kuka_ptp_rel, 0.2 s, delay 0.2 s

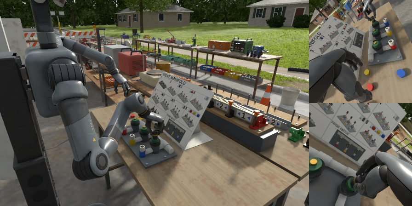R joints -4 35 -36 131 -4 -83 56, 446 -169 134, -1 0 -100, 99 -15 -1, 19, tips 17 30 123, 25 64 125, 6 66 124, -14 43 57. L joints 53 102 -71 123 121 -37 -48, 463 298 205, 0 0 -100, -45 89 0, 69, tips 17 -4 124, 27 -89 125, 6 -90 125, -13 -40 66. Torso joints 768. Base. Camera -14 -903 665, 49 78 -39, 85 -53 0

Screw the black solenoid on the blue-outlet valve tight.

R: PTP_REL {A1 1.29, A2 -5.63, A3 -1.54, A4 -2.88, A5 -7.06, A6 -7.32, A7 7.94}
R: GRIP(3.4)
R: SET_thumb({thumb_x 0.5, thumb_y 1.5, thumb_z -1.0})
R: SET_index({index_x 0.0, index_y -1.0, index_z -0.5})
R: SET_middle({middle_x 0.0, middle_y -1.0, middle_z -0.5})
L: PTP_REL {A1 -0.02, A2 -0.04, A3 0.00, A4 -0.10, A5 0.08, A6 -0.03, A7 -0.10}
L: GRIP(68.8)
